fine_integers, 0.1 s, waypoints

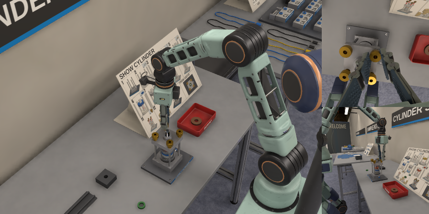R 489 -103 184, -1 0 -100, 36 -93 0, 23. Camera -104 858 1289, 40 -62 -67, -85 -53 -1
48886,-10302,18400,30868,5784,-86,2326

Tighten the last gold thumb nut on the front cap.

48832,-10313,18454,31322,1575,-25,1376
